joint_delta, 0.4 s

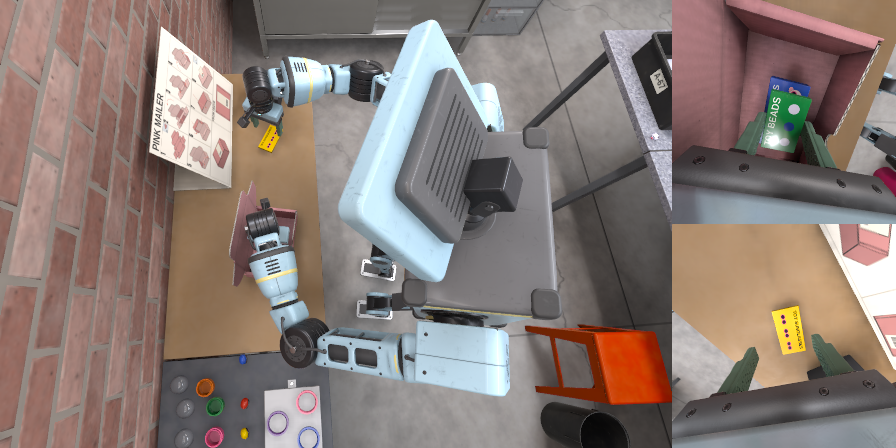R joints 73 44 -48 77 62 -99 127, 552 -378 102, 0 0 -100, 97 -25 0, 75. L joints 76 7 -71 80 57 -97 157, 474 -6 53, -1 -1 -100, -100 -2 1, 50. Torso joints 470. Base. Camera 309 223 1092, -2 -29 -96, -99 -12 6

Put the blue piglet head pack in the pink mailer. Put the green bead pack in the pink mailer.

R485488474436486561473500 L497501494496497510499514 B500500500
